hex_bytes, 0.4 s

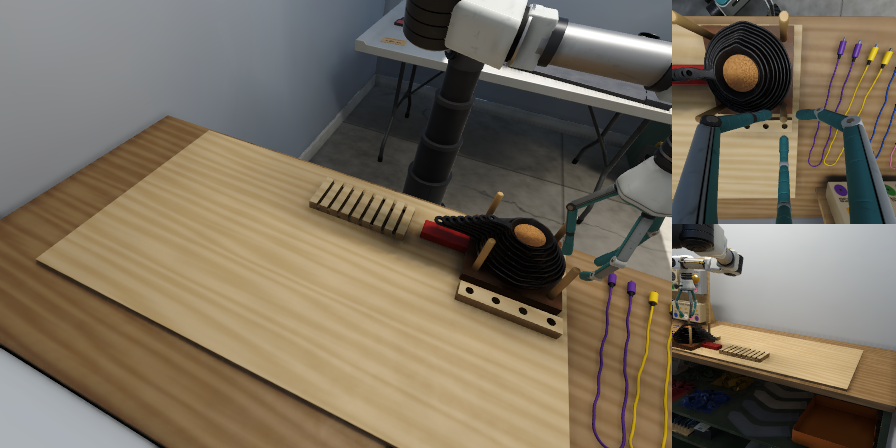R 452 447 349, 1 100 0, 58 -1 -81, 43, tips 0 -28 199, 24 14 199, -24 14 199. Base. Camera 596, 4 73 68, 100 -6 0

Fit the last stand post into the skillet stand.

7BB64F46F8008008007B58007158018CC87580173E86A801800800800
